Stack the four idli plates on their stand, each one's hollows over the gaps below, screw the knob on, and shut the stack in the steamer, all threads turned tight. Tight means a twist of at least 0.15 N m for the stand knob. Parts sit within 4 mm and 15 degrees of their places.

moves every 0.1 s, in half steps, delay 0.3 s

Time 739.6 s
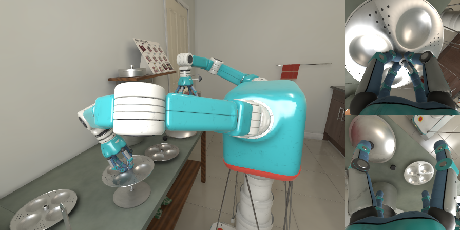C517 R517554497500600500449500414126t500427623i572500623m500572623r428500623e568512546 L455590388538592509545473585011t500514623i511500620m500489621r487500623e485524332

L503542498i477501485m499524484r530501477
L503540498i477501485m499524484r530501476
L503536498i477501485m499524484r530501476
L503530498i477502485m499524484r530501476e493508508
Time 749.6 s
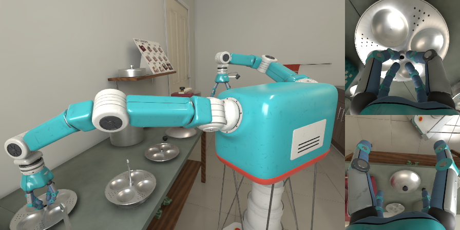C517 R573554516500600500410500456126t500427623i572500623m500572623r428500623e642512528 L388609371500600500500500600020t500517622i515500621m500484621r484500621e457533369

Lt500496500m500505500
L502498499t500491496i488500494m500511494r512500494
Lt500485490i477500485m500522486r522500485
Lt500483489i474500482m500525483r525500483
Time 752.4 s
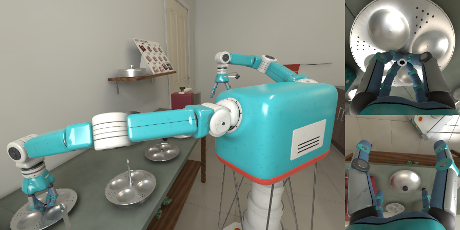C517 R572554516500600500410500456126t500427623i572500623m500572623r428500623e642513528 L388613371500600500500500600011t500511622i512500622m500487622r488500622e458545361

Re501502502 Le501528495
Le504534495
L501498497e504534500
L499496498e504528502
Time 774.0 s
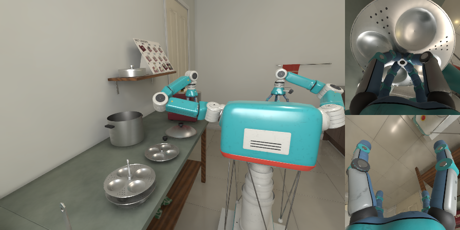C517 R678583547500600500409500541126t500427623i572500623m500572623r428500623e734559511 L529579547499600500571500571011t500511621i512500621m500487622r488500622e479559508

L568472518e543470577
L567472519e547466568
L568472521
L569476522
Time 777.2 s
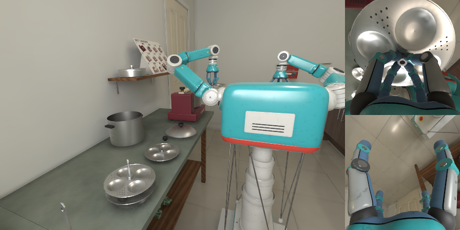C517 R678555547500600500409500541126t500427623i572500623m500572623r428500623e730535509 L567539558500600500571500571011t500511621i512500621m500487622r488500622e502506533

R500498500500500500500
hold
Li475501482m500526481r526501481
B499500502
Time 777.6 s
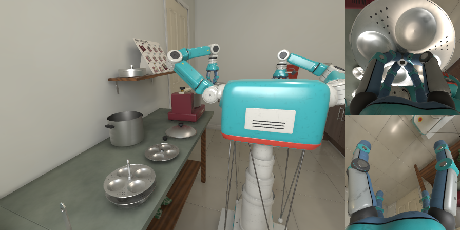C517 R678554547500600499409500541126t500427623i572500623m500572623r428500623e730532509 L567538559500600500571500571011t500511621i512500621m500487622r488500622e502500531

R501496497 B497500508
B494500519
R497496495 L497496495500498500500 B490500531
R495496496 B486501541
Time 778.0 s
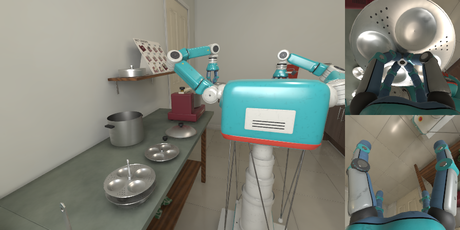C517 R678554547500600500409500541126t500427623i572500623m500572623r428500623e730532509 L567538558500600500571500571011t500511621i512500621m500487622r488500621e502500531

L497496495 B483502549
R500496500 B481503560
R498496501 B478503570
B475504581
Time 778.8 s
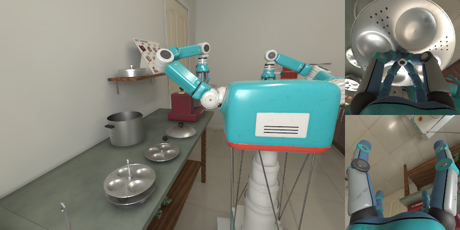C517 R655554544500600500402500519126t500427623i572500623m500572623r428500623e716532519 L544538529500600500552500586011t500511621i512500621m500487622r488500621e488500491

R500498500 B473511608
B475513606
B476514604
B478515600
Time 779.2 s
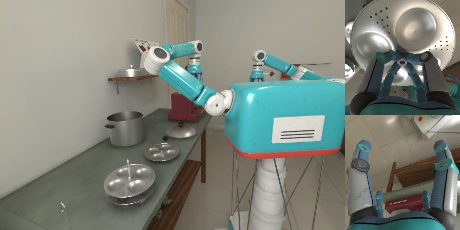C517 R633554539500600500400500496126t500427623i572500623m500572623r428500623e699532528 L528538498500600500531500595011t500511621i512500621m500487622r488500621e483500450

B480517593
R501498502 B483519586
B485519580
B488521570
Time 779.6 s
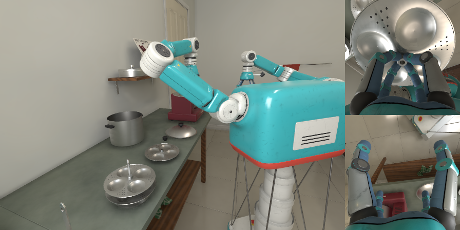C517 R616554531500600500403500477126t500427623i572500623m500572623r428500623e680532533 L521538472500600500512500599011t500511621i512500621m500487622r488500621e487500411

L501496502 B491522560
R500498500 L499498503 B494523546
B497524529
R503498501
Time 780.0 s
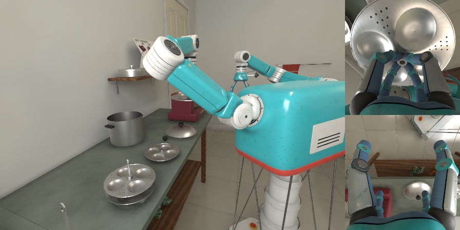C517 R602554524500600500408500461126t500427623i572500623m500572623r428500623e667532536 L518538449500600500495500600011t500511621i512500621m500487622r488500621e494500385

R503498501 L501496502i475501482r526501481
Li475501482r526501481
Li475501482r526501481
Li475501482r526501481
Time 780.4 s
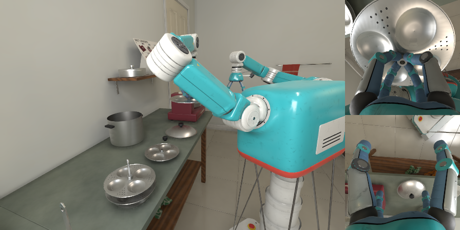C517 R596554522500600500411500455126t500427623i572500623m500572623r428500623e658532539 L517538442500600500488500599011t500511621i512500621m500487622r488500621e498500374

L500498500i475501482r526501481
Li475501482r526501481
Li475501482r526501481
Li475501482r526501481
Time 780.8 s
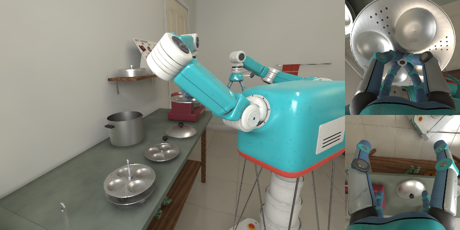C517 R596554522500600500411500455126t500427623i572500623m500572623r428500623e658532539 L517538442500600500488500599011t500511621i512500621m500487622r488500621e499500374

L501498497i475501482r526501481 B500500500
L491514489500504500500i475501482r526501481
L477538476500510500500i475501482r526501481
L462556462500516500500i475501482r526501481
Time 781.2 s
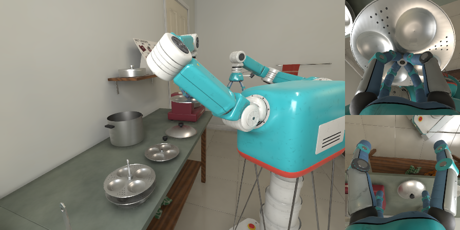C517 R596554522500600500411500455126t500427623i572500623m500572623r428500623e658532539 L517538443500600500489500599011t500511621i512500621m500487622r488500621e499500375

L449566453500518500500i475501482r526501481
R499498498 L442564448500520500500i475501482r526501481
L437554444500520500500i475501482r526501481e463642473
L439536448500518500500i475502482r526501481e490600464
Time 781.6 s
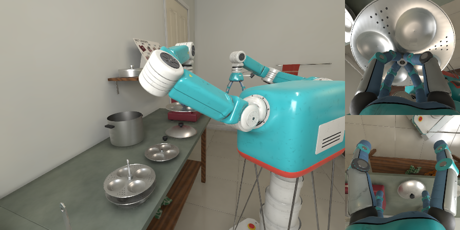C517 R596554522500600500411500455126t500427623i572500623m500572623r428500623e659532539 L511548437500600500497500600011t500511621i512500621m500487622r488500621e493510371

L447518452498514501500i475502482r526501481e510550454
L449508456499514503500i475502482r526502481e523516447
L441506451501516502500i475502482r526502481e531502442
L431504441498518501500i475502482r526502481e535498440
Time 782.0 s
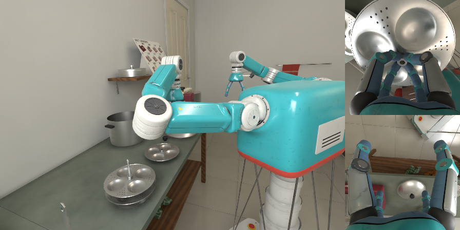C517 R596554522500600500411500455126t500427623i572500623m500572623r428500623e658532539 L498559426501600500511500599011t500511621i512500621m500487622r488500621e485537364

L425506435498518501500i475502482r526502481e535500445
L422510434498520501500i475502482r526502481e532506451
L424514433498520501500i475502482r526502481e526514462
L424518433498520501500i475502482r526502481e523514468
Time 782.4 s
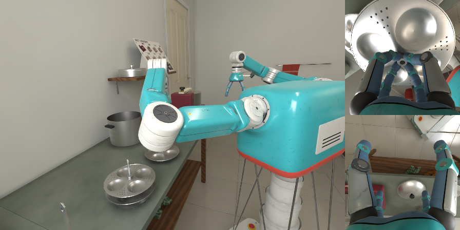C517 R596554522500600500411500455126t500427623i572500623m500572623r428500623e658532539 L484561414500600499522501597011t500511621i512500621m500488622r488500621e491539352

L424524433500522500500i475502482r526502481e522512471
L427528434501522502500i475502482r526502481e522508473
L440534445499518503500i475502482r526502481e515510482
R502498499 L457540462498514501500i475502482r526502481
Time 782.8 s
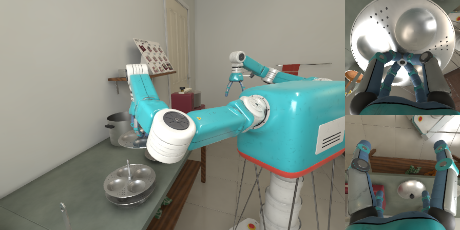C517 R596554522500600500411500455126t500427623i572500623m500572623r428500623e658532539 L468565399500600498536501593011t500511621i512500621m500488622r488500621e498542343

R503498501 L476532482498510501500i475502482r526502481
L492512493i475502482r526502481
Li475502482r526502481
L502496499i475502482r526502481
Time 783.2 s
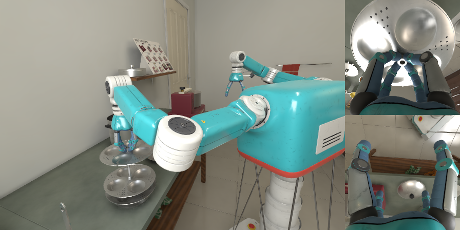C517 R596554522500600500411500455126t500427623i572500623m500572623r428500623e658532539 L456574389500600498547502588011t500511621i512500621m500488622r488500621e501544339

Li475502482r526502481
L502500499i475502482r526502481
L503504498502500499500i475502482r526502481
L503506498i475502482r526502481
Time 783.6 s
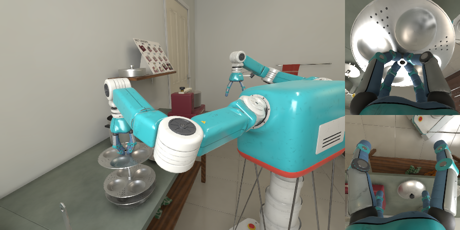C517 R596554522500600500411500455126t500427623i572500623m500572623r428500623e658532539 L456574388499600498548502588011t500511621i512500621m500488622r488500621e501544338

L502508499503500501500i475502482r526502481
L502508499i475502482r526502481
L502508499i475502482r526502481
L502508499i475502482r526502481
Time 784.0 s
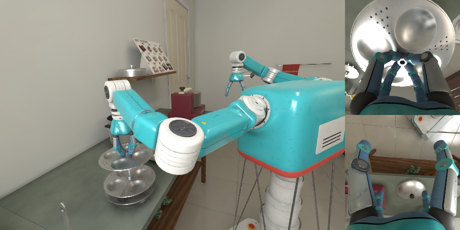C517 R596554522500600500411500455126t500427623i572500623m500572623r428500623e658532539 L456576388500600499548501588011t500511621i512500621m500488622r488500621e502545338

L501508497i475502482r526502481
L501508497i475502482r526502481
L500508500i475502482r526502481
L500506500i475502482r526502481
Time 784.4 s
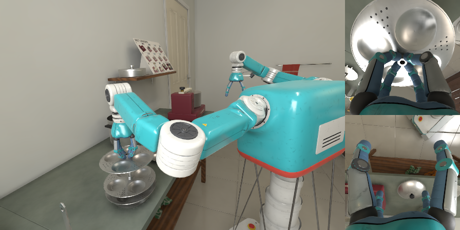C517 R596554522500600500411500455126t500427623i572500623m500572623r428500623e658532539 L456579388499600499548501588011t500511621i512500621m500488622r488500621e502546337

Li475502482r526502481
Li475502482r526502481
L502496499i475502482r526502481
Li475502482r526502481
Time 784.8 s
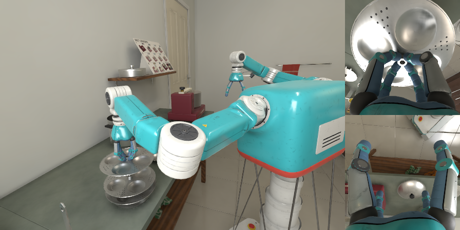C517 R596554522500600500411500455126t500427623i572500623m500572623r428500623e658532539 L456581388499600499548501588011t500511621i512500621m500488622r488500621e503547337

Li475502482r526502481
L502502499i475502482r526502481
L502520499i475502482r526502481
L500538500i475502482r526502481
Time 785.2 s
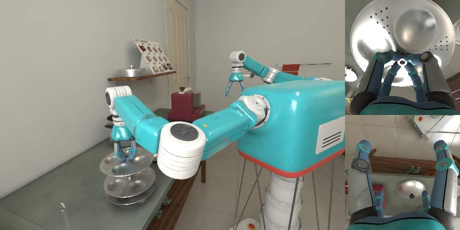C517 R596554522500600500411500455126t500427623i572500623m500572623r428500623e658532539 L456581388499600499548501588011t500511621i512500621m500488622r488500621e503547337

L499542498i475502482r526502481
L501538497i475502482r526502481
L502528499499500498500i475502482r526502481
L500518500t500489494i482502490m500518489r518502489
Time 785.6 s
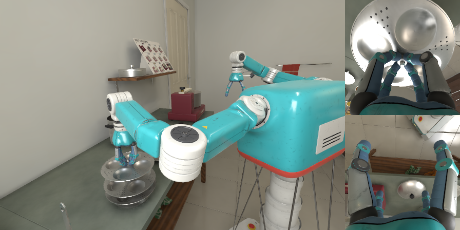C517 R596554522500600500411500455126t500427623i572500623m500572623r428500623e658532539 L456587388499600499548501588011t500511621i512500621m500488622r488500621e503548336

L500508500t500497499i495500498m500505498r505500498
Lt500501500i501500500m500499500r499500500
Lt500502500i502500500m500498500r498500500
Lt500503499i503500499m500497499r497500499
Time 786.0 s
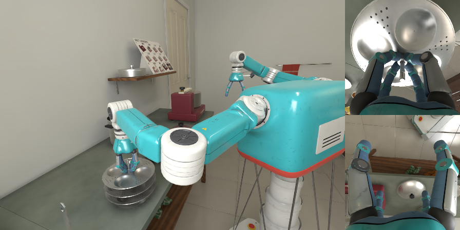C517 R596554522500600500411500455126t500427623i572500623m500572623r428500623e658532539 L456593388500600498548501588011t500512622i512500622m500487622r488500622e504550336

Lt500505500i505500500m500496500r496500500
Lt500506500i506500500m500495500r494500500
Lt500505501i506500501m500495501r495500501
Lt500504501
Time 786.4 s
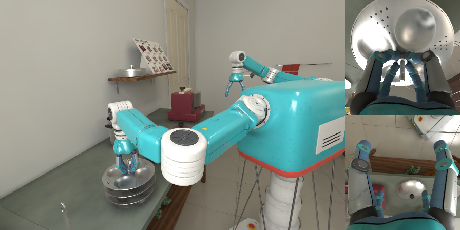C517 R596554522500600500411500455126t500427623i572500623m500572623r428500623e658532539 L456593388500600499548501588017t500515622i515500622m500484622r485500622e504550336

Lr498500501
hold
hold
L500466500
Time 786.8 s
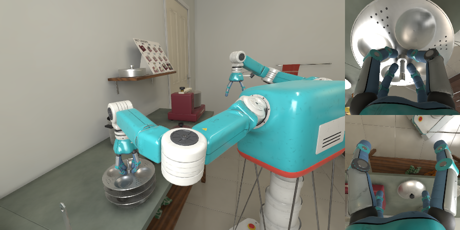C517 R596554522500600500411500455126t500427623i572500623m500572623r428500623e658532539 L456593388500600499548501588028t500521622i520500622m500480622r480500622e504550336

L501432502t500502500i503500500m500497500r497500500
L504408507
L509406520r498500500
L520432553
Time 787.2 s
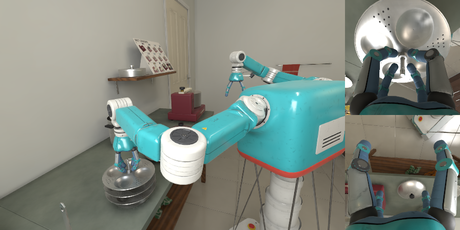C517 R596554522500600500411500455126t500427623i572500623m500572623r428500623e658532539 L456588388500600499548501588029t500521623i521500623m500479623r479500623e504550336

L531470584500502500500
L536502597e470462543
L536520602t500498500i498500500m500502500r502500500e472458544
L537530599t500495498i493500497m500507497r508500497
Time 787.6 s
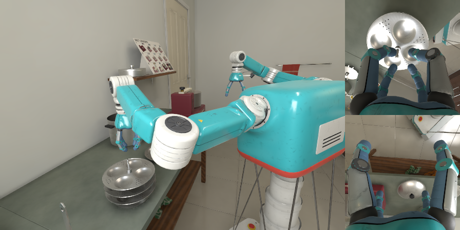C517 R596554522500600500411500455126t500427623i572500623m500572623r428500623e658532539 L458573394500600499548501588033t500523623i524500623m500476623r476500623e499544341

L536534597t500499500i498500500m500502500r502500500
L535538595t500494498i491500497m500509497r510500496
L536540597t500502502i502500502m500498502r497500502
L535540595t500495498i493500497m500507497r508500497
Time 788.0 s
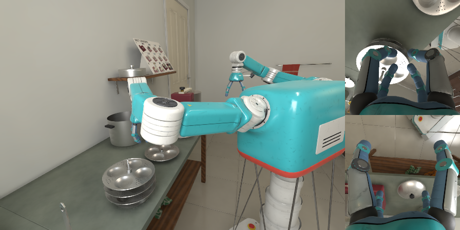C517 R596554522500600500411500455126t500427623i572500623m500572623r428500623e658532539 L466577419500600498549502587028t500520622i520500622m500480622r480500622e493535351

L534540594504502500500t500503501i504500502m500496502r495500502
L534542594t500502501
L532544590502500499500t500506501i507500502m500493502r492500502e507444619
L526544575t500504501i505500501m500495501e511458607
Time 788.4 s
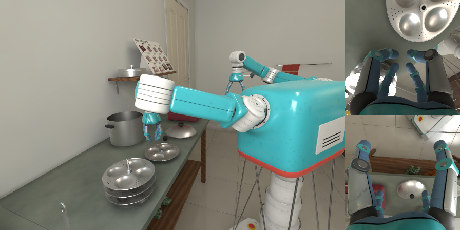C517 R596554522500600500411500455126t500427623i572500623m500572623r428500623e658532539 L473586440499600498549502587022t500518622i517500621m500483621r484500621e488522368

L517536553
L511522523
hold
L502498499
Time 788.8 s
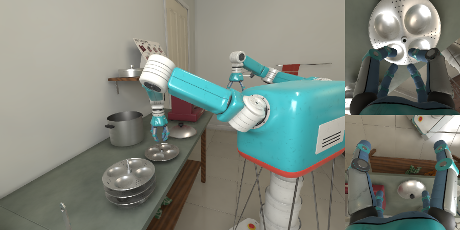C517 R596554522500600500411500455126t500427623i572500623m500572623r428500623e658532539 L479594457499600499550501587032t500523623i522500623m500478623r478500623e489511392

hold
L499500498t500497500i497500500m500503500r503500500
L497516499t500494498i492500497m500508497r508500497
L493536500t500497500i497500500m500503500r503500500
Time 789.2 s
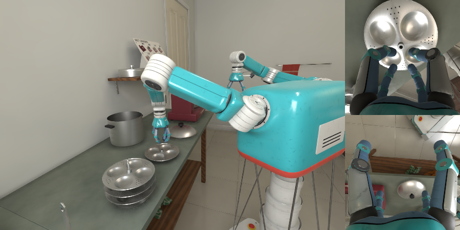C517 R596554522500600500411500455126t500427623i572500623m500572623r428500623e658532539 L480598460500600500550500587034t500524623i524500623m500476623r476500623e489511397

L494542501502500499500t500493497i490500496m500510496r510500496
L498540501t500501501i502500501m500498501r498500501
L501536497
L501532497t500499501i501500502m500499502r499500502
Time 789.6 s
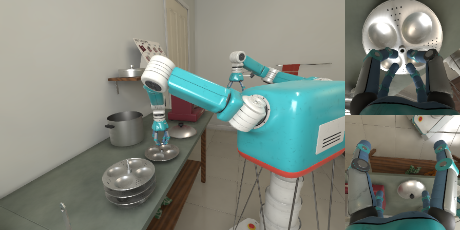C517 R596554522500600500411500455126t500427623i572500623m500572623r428500623e658532539 L479603460500600500550500587025t500520622i519500622m500481622r481500622e489512399

L500520500t500496500i498500501m500502501r502500501
L502510499
L502502499t500496500i496500500m500504500r504500500
Lt500496500i496500500m500504500r504500500
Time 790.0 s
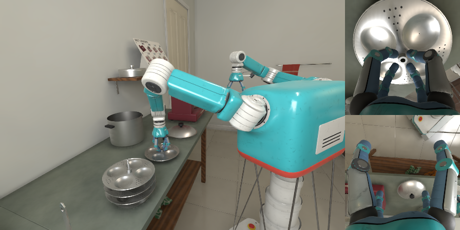C517 R596554522500600500411500455126t500427623i572500623m500572623r428500623e658532539 L479610461500600500550500587025t500519623i519500622m500481622r481500622e488514403

Li496500500m500504500r504500500
Lt500497498i495500497m500505497r506500497
L499494498500502500500t500489494i484500491m500517490r517500490
L500476493500506500500t500482488i475500482m500526481r527500481
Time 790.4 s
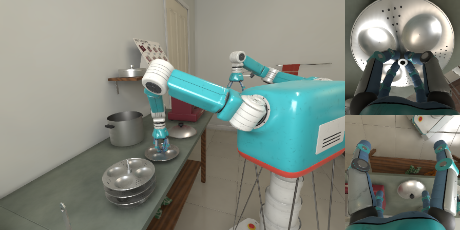C517 R596554522500600500411500455126t500427623i572500623m500572623r428500623e658532539 L479612461500600500550500587016t500514623i515500623m500485623r484500623e488514404

L502454487500510500500t500486492i481500488m500520487r521500487
L504434479500516500500t500488493i483500490m500519489r519500489e506476455
L506426471500520500500m500518489
L506432471500520500500t500486491i481500488m500521487r521500486
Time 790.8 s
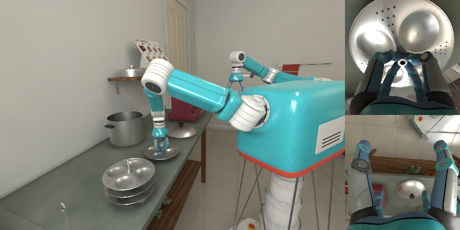C517 R596554522500600500411500455126t500427623i572500623m500572623r428500623e658532539 L479610460500600500551500586011t500512622i512500621m500487622r487500622e488514402

L504448475500516500500t500484489i478500485m500524484r524500483
L502472487t500482488i476500483m500526482r527500481
hold
L500496500r526500482
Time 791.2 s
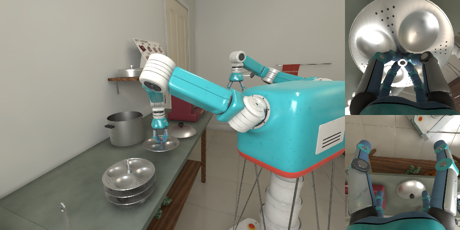C517 R596554522500600500411500455126t500427623i572500623m500572623r428500623e658532539 L480597455500600501562500578011t500512622i512500621m500487621r487500622e489511391

hold
hold
hold
hold
